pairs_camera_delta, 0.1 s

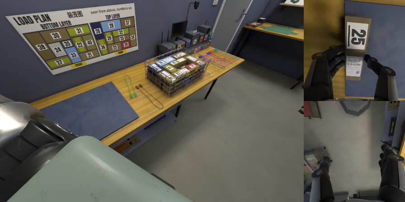R 454 59 241, 0 66 75, -54 -63 55, 126, tips 0 -75 145, 23 74 147, 0 74 147, -23 74 147. L -753 125 618, 0 66 75, 81 -44 39, 46, tips 0 33 145, 23 -31 147, 0 -31 147, -23 -31 147. Base. Head 29 49. Camera 615, 0 -66 -75

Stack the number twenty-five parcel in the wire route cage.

R: position x=+0 y=+0 z=+0 index index_x=+0 index_y=+0 index_z=+0 middle middle_x=+0 middle_y=+0 middle_z=+0 ring ring_x=+0 ring_y=+0 ring_z=+0 | L: position x=+0 y=+0 z=+0 grip=-16 thumb thumb_x=+0 thumb_y=-13 thumb_z=-3 index index_x=+0 index_y=+6 index_z=-1 middle middle_x=+0 middle_y=+6 middle_z=-1 ring ring_x=+0 ring_y=+6 ring_z=-1 | base forward=+0 left=+0 turn_left=+0.0
